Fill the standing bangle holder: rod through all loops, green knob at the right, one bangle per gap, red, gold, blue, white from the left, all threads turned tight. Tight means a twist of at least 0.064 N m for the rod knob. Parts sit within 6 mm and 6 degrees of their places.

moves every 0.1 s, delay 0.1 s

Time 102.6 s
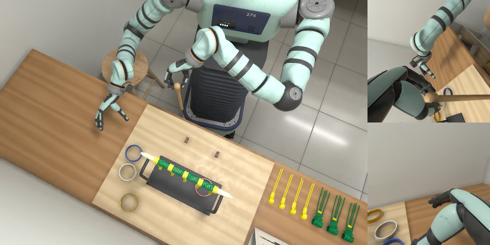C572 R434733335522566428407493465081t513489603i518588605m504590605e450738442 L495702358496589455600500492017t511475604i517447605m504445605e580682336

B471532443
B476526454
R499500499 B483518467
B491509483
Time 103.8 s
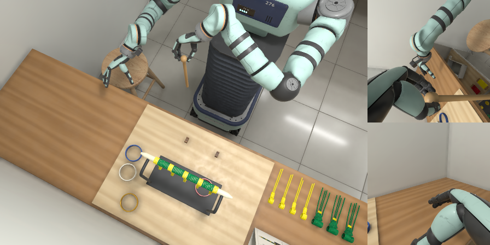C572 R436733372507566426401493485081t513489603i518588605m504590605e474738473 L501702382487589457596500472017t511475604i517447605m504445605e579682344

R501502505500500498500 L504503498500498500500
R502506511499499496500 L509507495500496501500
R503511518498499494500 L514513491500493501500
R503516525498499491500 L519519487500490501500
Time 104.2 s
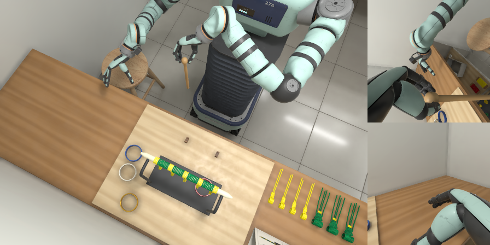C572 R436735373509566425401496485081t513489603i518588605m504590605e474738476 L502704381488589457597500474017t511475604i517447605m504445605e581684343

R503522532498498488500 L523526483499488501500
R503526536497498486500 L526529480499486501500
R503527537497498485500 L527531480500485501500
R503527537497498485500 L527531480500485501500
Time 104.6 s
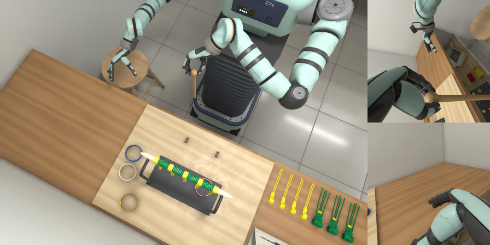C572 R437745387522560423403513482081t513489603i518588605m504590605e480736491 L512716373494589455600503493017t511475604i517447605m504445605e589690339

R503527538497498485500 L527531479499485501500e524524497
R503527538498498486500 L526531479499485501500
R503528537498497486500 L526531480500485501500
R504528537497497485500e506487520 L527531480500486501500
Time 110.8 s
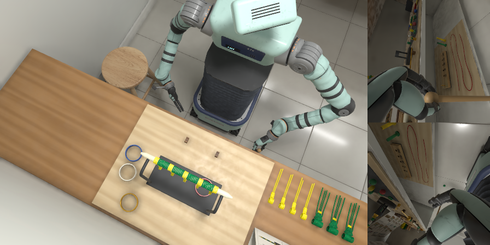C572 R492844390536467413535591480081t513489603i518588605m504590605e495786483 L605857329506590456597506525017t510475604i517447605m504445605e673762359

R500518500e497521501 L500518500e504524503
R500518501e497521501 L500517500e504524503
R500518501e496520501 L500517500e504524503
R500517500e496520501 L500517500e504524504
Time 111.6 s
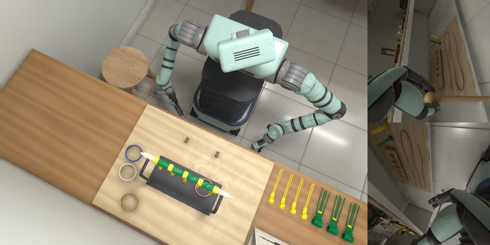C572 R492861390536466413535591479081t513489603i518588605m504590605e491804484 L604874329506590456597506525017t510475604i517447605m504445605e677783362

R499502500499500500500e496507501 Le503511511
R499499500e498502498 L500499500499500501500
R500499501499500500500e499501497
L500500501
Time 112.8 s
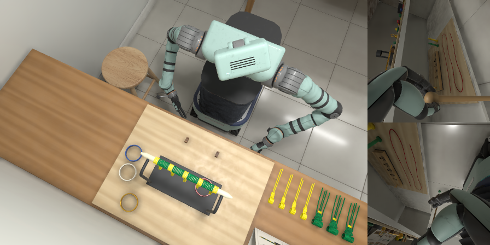C572 R497868386534474410540591488081t513489603i518588605m504590605e489809483 L604880326501589454598508517017t510475604i517447605m504445605e677790365

R522523487514500494500 L500519492500509500500
R521523487514500495500 L501518493499509500500
R521523487514500495500 L501517494500507500500
R521522487515500494500 L501514495500506499500
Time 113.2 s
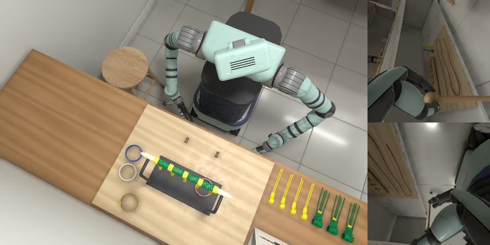C572 R505878381532487406547588504081t513489603i518588605m504590605e485812476 L604888323496588454600508506017t510475604i517447605m504445605e673797368

R521522486515501494500 L501510496500505499500
R521523487514500495500 L501505498500503500500
R521523487514500495500 L501502500
R521522486515500494500
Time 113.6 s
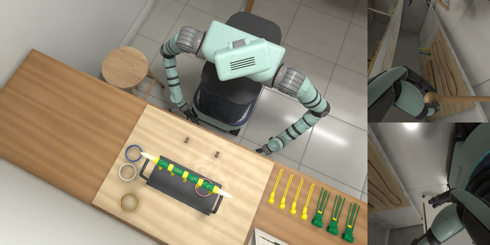C572 R516890374531507405556580524081t513489603i518588605m504590605e480817464 L604893321493589454600507498017t510475604i517447605m504445605e670802371

R521522486515500494500
R521523486514500494500
R521523486514500494500
R520522486514500495500
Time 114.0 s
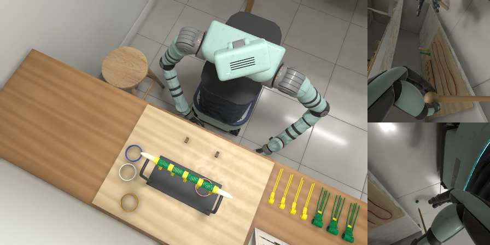C572 R524900368531521407562569537081t513489603i518588605m504590605e478821448 L604893321493589454600507498017t510475604i517447605m504445605e670802371

R518519488513500495500
R515516490511500496500
R511512492508500497500
R507507495506500498500
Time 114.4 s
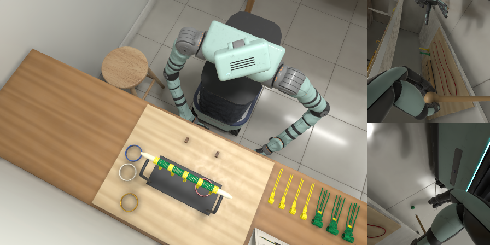C572 R533910362533537413568555549081t513489603i518588605m504590605e483824434 L604893321493589454600507498017t510475604i517447605m504445605e670802371

R504502499
hold
R500499500
hold
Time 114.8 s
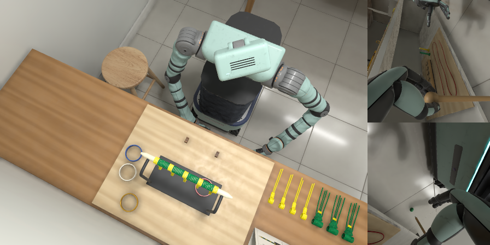C572 R534912362534540415568552551081t513489603i518588605m504590605e485825430 L605893321493589454600507498017t510475604i517447605m504445605e670802371

hold
L500500500
L500503499
L501507498
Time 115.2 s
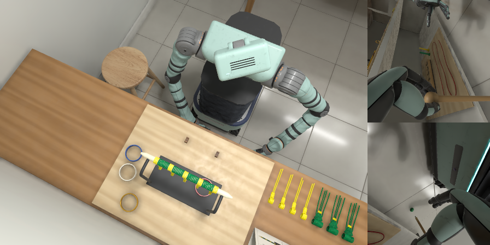C572 R534912361534540415568552551081t513489603i518588605m504590605e485825429 L605894321493589454600507498017t510475604i517447605m504445605e669802372

L502511498
L502512499
L502512499
L502512498
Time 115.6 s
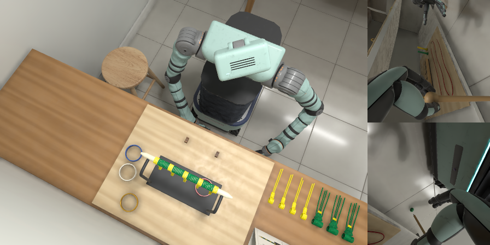C572 R534912361534540415568552551081t513489603i518588605m504590605e485825429 L605899320492589454600508498017t510475604i517447605m504445605e665807375

L501511498
L501509500
L501507501
L501505501
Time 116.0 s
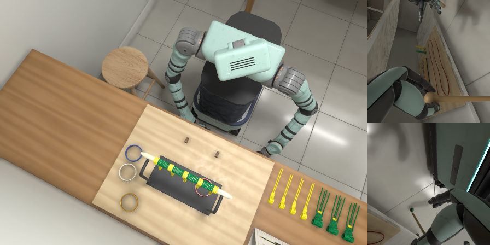C572 R534912361534540415568552551081t513489603i518588605m504590605e485825429 L606904320492589454600508498017t510475604i517447605m504445605e661811377

L500505500
L501504500
hold
L500499501
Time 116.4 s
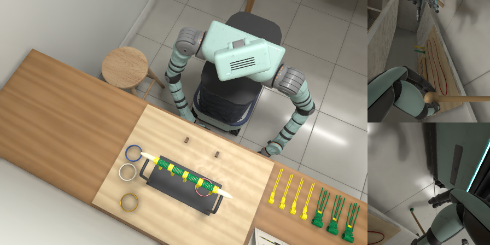C572 R534912361534540415568552551081t513489603i518588605m504590605e485825429 L606907320492589454600508498017t510475604i517447605m504445605e658813377

hold
L500499500
hold
hold
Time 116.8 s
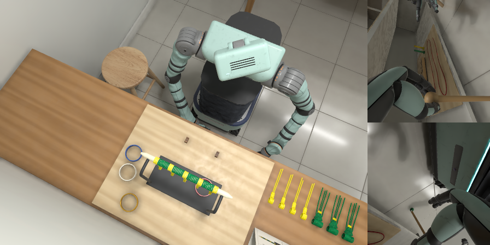C572 R534912362534540415568552551081t513489603i518588605m504590605e485825429 L606907319493589454600507498017t510475604i517447605m504445605e658814377

L501498501
L502498500
L503498500
L503499500
L503499500
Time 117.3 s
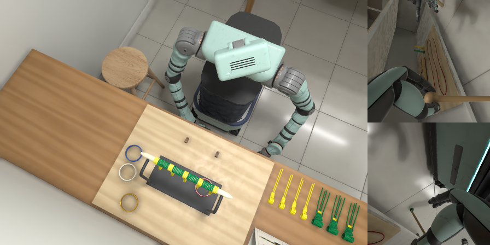C572 R534912361534540415568552551081t513489603i518588605m504590605e485825429 L607907319493589454600507498017t510475604i517447605m504445605e658813377

L503498500
L503498500
L503498500
L503498500
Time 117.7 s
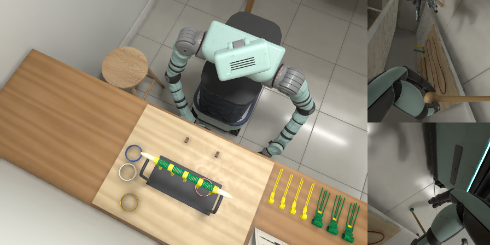C572 R534912361534540415568552551081t513489603i518588605m504590605e485825429 L608907319493589454600507498017t510475604i517447605m504445605e658813378

L502498500
L502498500
hold
hold
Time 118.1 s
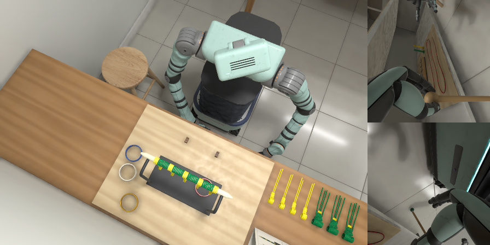C572 R534912362534540415568552551081t513489603i518588605m504590605e485825429 L609907319493589454600507498017t510475604i517447605m504445605e658813378

hold
hold
hold
L501498500
L502498500
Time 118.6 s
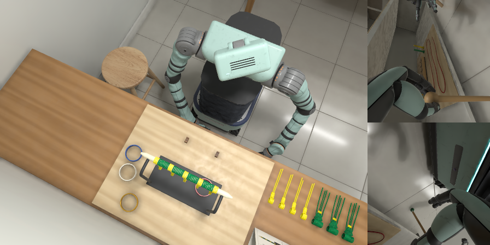C572 R534912361534540415568552551081t513489603i518588605m504590605e485825429 L609907319493589454600507498017t510475604i517447605m504445605e658813378

L503498501
L503498501
L502498500
L502498500
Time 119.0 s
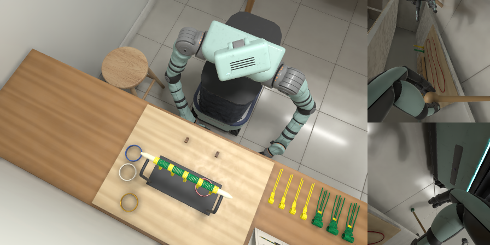C572 R534912361534540415568552551081t513489603i518588605m504590605e485825429 L610907319493589454600507498017t510475604i517447605m504445605e659813378

L502498500
L502498500
L503497500
hold
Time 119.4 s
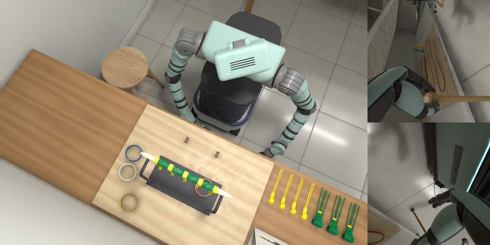C572 R534912362534540415568552551081t513489603i518588605m504590605e485825429 L611907319493589454600507498017t510475604i517447605m504445605e659813378

L501498500
hold
hold
L500498501
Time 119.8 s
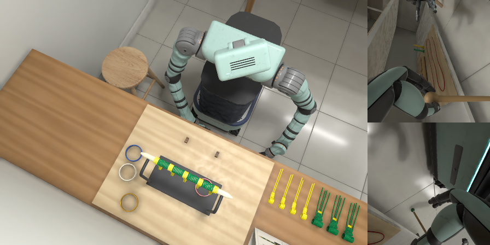C572 R534912362534540415568552551081t513489603i518588605m504590605e485825429 L612907319493589454600507498017t510475604i517447605m504445605e659812378

hold
L501498500
L502498500
L502498500
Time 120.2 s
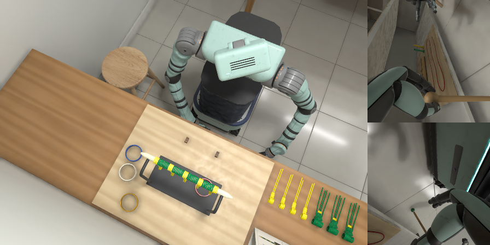C572 R534912362534540415568552551081t513489603i518588605m504590605e485825429 L612907319493589454600507498017t510475604i517447605m504445605e660812378

L502498501
L502498501
L502498500
L503498500
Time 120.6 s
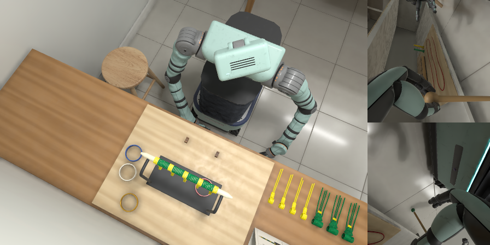C572 R534912362534540415568552551081t513489603i518588605m504590605e485825429 L613906319493589454600507498017t510475604i517447605m504445605e660812378

L503498500
L502499501
L502499501
L502498500
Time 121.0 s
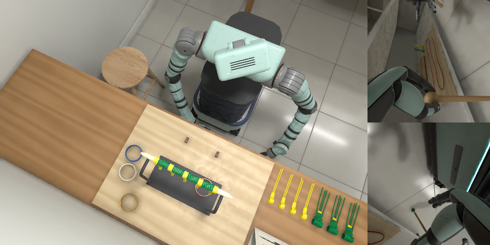C572 R534912361534540415568552551081t513489603i518588605m504590605e485825429 L614906319493589454600507498017t510475604i517447605m504445605e660812378

L501498500
hold
hold
hold
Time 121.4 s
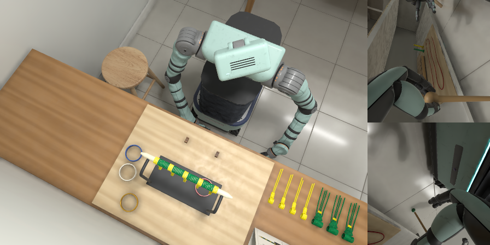C572 R534912362534540415568552551081t513489603i518588605m504590605e485825429 L615907319493589454600507498017t510475604i517447605m504445605e660812378

hold
hold
hold
hold
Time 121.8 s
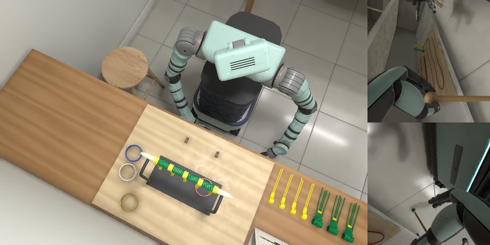C572 R534912362534540415568552551081t513489603i518588605m504590605e485825429 L615907319493589454600507498017t510475604i517447605m504445605e660812378

L500499500
L500500500500499500500
L500499500500496500500
L499499500500493500500
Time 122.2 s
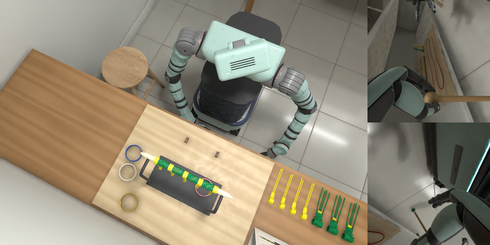C572 R534912361534540415568552551081t513489603i518588605m504590605e485825429 L615907319493589454600507499017t510475604i517447605m504445605e660812378

L499498501500490500500
L499498501499487500500
L499498500499486500500
L499498500499485500500
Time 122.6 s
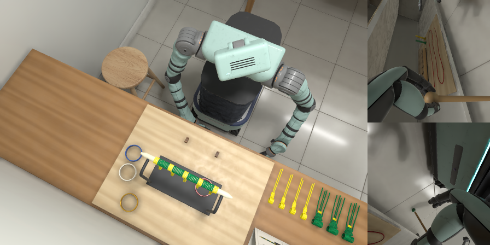C572 R534912361534540415568552551081t513489603i518588605m504590605e485825429 L615907319500589454599508514017t510475604i517447605m504445605e659813383

L499498501500485500500
L498498501500486500500
L498499501499485500500
L499499500499485500500
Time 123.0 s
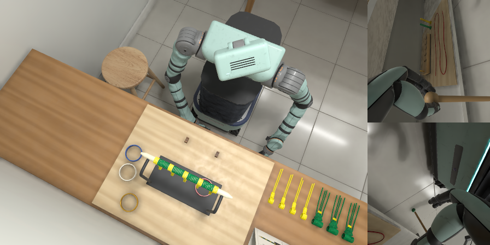C572 R534912362534540415568552551081t513489603i518588605m504590605e485825429 L615907319510589455593508535017t510475604i517447605m504445605e656815388

L499498500500485500500
L499498500500485500500
L499498500499486500500
L499498500499486500500e486506509
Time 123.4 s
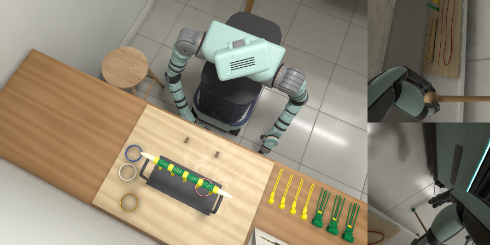C572 R534912361534540415568552551081t513489603i518588605m504590605e485825429 L615907319520589458583508556017t510475604i517447605m504445605e652817393

L499498500499485500500
L498498499499485500500
L499498499500485499500
L499498500500486499500
